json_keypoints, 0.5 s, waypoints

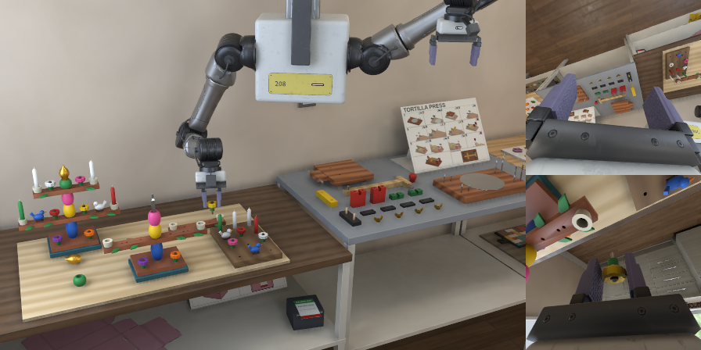R 326 -261 227, 32 8 -94, -22 98 1, 33. L 405 414 718, 0 0 -100, 0 -100 0, 94. Base. Camera 1999 90 1037, -92 -10 -39, -11 99 0
{"right": {"points": [288.0, -270.5, 340.5, 332.1, -286.6, 227.0, 320.5, -235.3, 227.3]}, "left": {"points": [405.1, 414.3, 838.4, 405.2, 357.3, 718.4, 405.1, 471.3, 718.4]}, "base": [0.0, 0.0, 0.000]}

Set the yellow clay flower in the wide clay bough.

{"right": {"points": [308.7, -308.1, 326.1, 335.0, -345.9, 212.7, 354.6, -301.4, 212.8]}, "left": {"points": [405.1, 414.4, 838.6, 405.2, 357.4, 718.6, 405.0, 471.4, 718.6]}, "base": [0.0, -0.1, 0.000]}
